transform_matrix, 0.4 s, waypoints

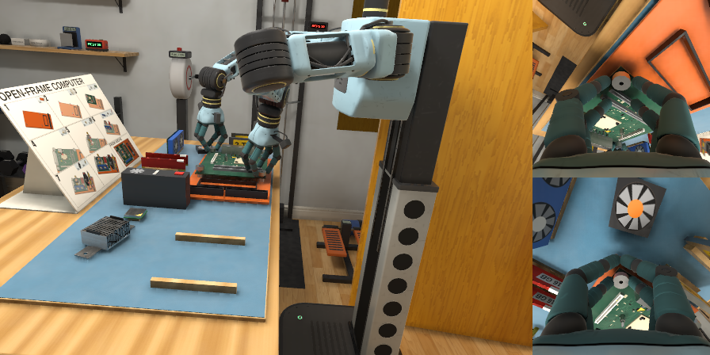R 501 -157 55, 5 -7 -100, -81 -59 0, 0, tips 19 -8 128, 19 6 127, -19 17 131, -19 -18 131. L 326 42 56, 14 -15 -98, 73 69 0, 27, tips 18 22 131, 19 -22 132, -19 -21 131, -19 22 131. Base. Camera 289 1030 396, 1 -94 -35, -100 -4 6
right matrix: 0.585 -0.809 0.049 0.501 -0.807 -0.587 -0.066 -0.157 0.083 -0.001 -0.997 0.055; gripper: 0.000; thumb: 0.019 -0.008 0.128; index: 0.019 0.006 0.127; middle: -0.019 0.017 0.131; ring: -0.019 -0.018 0.131
left matrix: -0.673 0.726 0.142 0.326 0.711 0.687 -0.150 0.042 -0.207 0.000 -0.978 0.056; gripper: 0.027; thumb: 0.018 0.022 0.131; index: 0.019 -0.022 0.132; middle: -0.019 -0.021 0.131; ring: -0.019 0.022 0.131
base: 0.000 0.000 0.000

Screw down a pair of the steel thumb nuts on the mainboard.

right matrix: 0.585 -0.810 0.048 0.501 -0.807 -0.587 -0.066 -0.157 0.082 0.000 -0.997 0.055; thumb: 0.019 -0.007 0.128; index: 0.019 0.005 0.127; middle: -0.019 0.004 0.126; ring: -0.019 -0.005 0.126
left matrix: -0.847 0.501 0.178 0.329 0.490 0.865 -0.103 0.046 -0.206 0.000 -0.979 0.056; middle: -0.019 -0.022 0.131; ring: -0.019 0.021 0.131
